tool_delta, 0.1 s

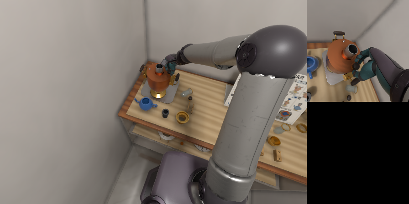R 93 600 565, 0 100 0, -38 0 93, 29, tips 15 25 124, 24 69 125, 6 69 125, -10 41 64, -22 40 58. Base. Camera 858, 0 86 51, 100 0 0

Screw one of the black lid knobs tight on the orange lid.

R501500500500501499499t500500500i500500500m500500500r500500501l500500500 B500500500
